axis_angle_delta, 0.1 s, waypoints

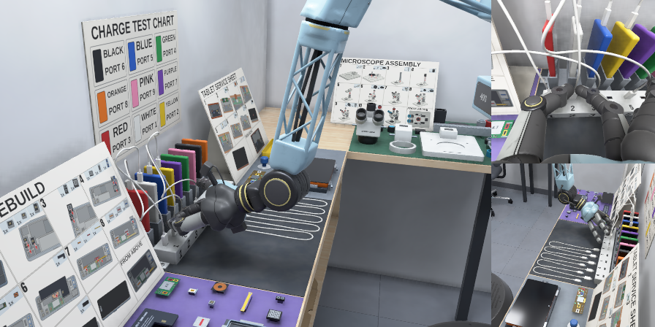R 860 128 75, 84 -28 -46, -28 -96 6, 1, tips 0 -10 176, 30 126 155, 0 14 178, -30 126 155. Base. Camera 640 1053 574, 7 -93 -36, -100 -8 1

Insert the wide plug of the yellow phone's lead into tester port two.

position: 0.0 0.0 -0.2; rotation: -0.17 -0.98 0.06 0.7; gripper: 2.0; thumb: 0.0 -1.0 -0.2; index: 0.0 0.0 0.0; middle: 0.0 0.9 0.0; ring: 0.0 0.0 0.0
base: 0.0 0.0 0.0
